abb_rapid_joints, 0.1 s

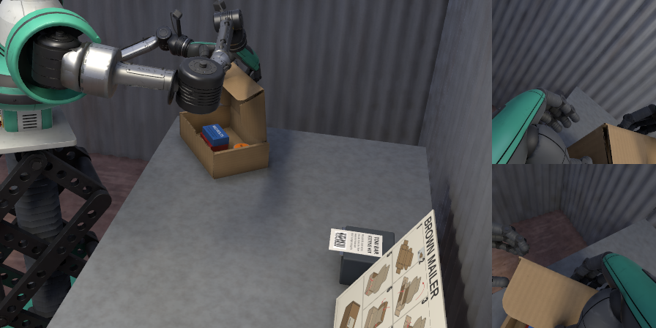R joints 85 32 -79 94 68 -69 71, 541 -1 997, -22 35 -91, 97 0 -23, 58, tips 15 8 124, 21 81 125, 4 82 125, -12 84 121, -27 81 109. L joints 18 19 -3 96 77 -52 25, 562 112 979, 7 -96 -27, -100 -7 0, 48, tips 15 -13 124, 21 -77 125, 4 -77 125, -13 -77 122, -28 -79 110. Torso joints 285. Base. Camera -170 -1472 1727, 39 75 -53, 90 -44 4
T_ROB_R: MoveAbsJ [84.6,32.2,-79.3,93.7,68.2,-69.2,71.1], vmax, fine, tool0;
T_ROB_R: g_MoveTo 58.5;
T_ROB_R: Set_thumb [15.3,8.0,124.5];
T_ROB_R: Set_index [21.3,80.6,125.2];
T_ROB_R: Set_middle [4.4,82.3,124.8];
T_ROB_R: Set_ring [-12.2,83.7,121.4];
T_ROB_R: Set_little [-27.2,80.5,108.8];
T_ROB_L: MoveAbsJ [17.7,18.5,-2.8,96.2,77.3,-52.3,25.0], vmax, fine, tool0;
T_ROB_L: g_MoveTo 48.5;
T_ROB_L: Set_thumb [14.8,-13.4,124.0];
T_ROB_L: Set_index [21.3,-76.5,125.2];
T_ROB_L: Set_middle [4.0,-77.3,125.3];
T_ROB_L: Set_ring [-12.6,-77.1,121.8];
T_ROB_L: Set_little [-27.5,-79.4,109.6];
Set_torso [285.3];
Set_base [0.0,0.0,0.0];

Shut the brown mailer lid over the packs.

T_ROB_R: MoveAbsJ [84.5,32.0,-79.4,93.2,68.3,-69.2,71.0], vmax, fine, tool0;
T_ROB_R: g_MoveTo 57.0;
T_ROB_R: Set_thumb [15.3,9.0,124.5];
T_ROB_R: Set_index [20.4,81.9,125.2];
T_ROB_R: Set_middle [3.6,81.9,124.7];
T_ROB_R: Set_ring [-12.2,83.2,121.4];
T_ROB_R: Set_little [-27.5,79.8,108.9];
T_ROB_L: MoveAbsJ [18.7,20.3,-0.2,93.6,80.7,-54.2,22.4], vmax, fine, tool0;
T_ROB_L: g_MoveTo 54.7;
T_ROB_L: Set_thumb [14.8,-11.9,124.1];
T_ROB_L: Set_index [21.4,-81.8,125.2];
T_ROB_L: Set_middle [4.0,-81.7,125.3];
T_ROB_L: Set_ring [-12.6,-82.0,121.8];
T_ROB_L: Set_little [-27.6,-83.9,109.5];
Set_base [-0.1,-0.1,0.0];
